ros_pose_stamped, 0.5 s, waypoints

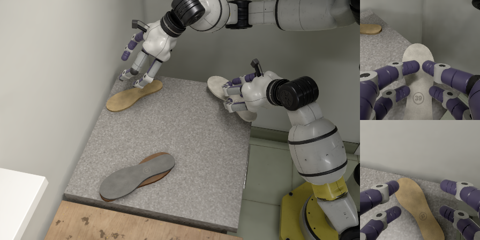R 852 -568 139, 59 -22 -78, -34 -94 0, 81, tips 29 -53 235, 29 53 235, -29 53 234, -29 -53 234. L 517 -360 92, 15 -75 -64, -98 -20 0, 4, tips 29 16 231, 29 -13 230, -29 -33 235, -29 32 236. Camera 1041 451 1100, -22 -59 -78, -93 37 -1
right_pose: {position: {x: 0.8522, y: -0.5682, z: 0.1390}, orientation: {x: 0.928, y: -0.164, z: 0.330, w: 0.060}}
right_gripper: {position: 0.0806}
right_thumb: {thumb_x: 0.0295, thumb_y: -0.0534, thumb_z: 0.2345}
right_index: {index_x: 0.0295, index_y: 0.0528, index_z: 0.2346}
right_middle: {middle_x: -0.0295, middle_y: 0.0534, middle_z: 0.2343}
right_ring: {ring_x: -0.0295, ring_y: -0.0532, ring_z: 0.2342}
left_pose: {position: {x: 0.5171, y: -0.3605, z: 0.0921}, orientation: {x: 0.703, y: -0.572, z: 0.327, w: 0.269}}
left_gripper: {position: 0.0037}
left_thumb: {thumb_x: 0.0295, thumb_y: 0.0160, thumb_z: 0.2311}
left_index: {index_x: 0.0295, index_y: -0.0132, index_z: 0.2300}
left_middle: {middle_x: -0.0295, middle_y: -0.0331, middle_z: 0.2352}
left_ring: {ring_x: -0.0295, ring_y: 0.0320, ring_z: 0.2356}

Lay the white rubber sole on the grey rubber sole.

right_pose: {position: {x: 0.8523, y: -0.5682, z: 0.1390}, orientation: {x: 0.928, y: -0.164, z: 0.330, w: 0.060}}
right_gripper: {position: 0.0808}
right_thumb: {thumb_x: 0.0295, thumb_y: -0.0532, thumb_z: 0.2350}
right_index: {index_x: 0.0295, index_y: 0.0531, index_z: 0.2346}
right_middle: {middle_x: -0.0295, middle_y: 0.0540, middle_z: 0.2343}
right_ring: {ring_x: -0.0295, ring_y: -0.0542, ring_z: 0.2341}
left_pose: {position: {x: 0.6796, y: -0.3008, z: 0.1290}, orientation: {x: 0.831, y: -0.361, z: 0.389, w: 0.168}}
left_gripper: {position: 0.0031}
left_thumb: {thumb_x: 0.0295, thumb_y: 0.0161, thumb_z: 0.2316}
left_index: {index_x: 0.0295, index_y: -0.0123, index_z: 0.2296}
left_middle: {middle_x: -0.0295, middle_y: -0.0147, middle_z: 0.2295}
left_ring: {ring_x: -0.0295, ring_y: 0.0134, ring_z: 0.2297}
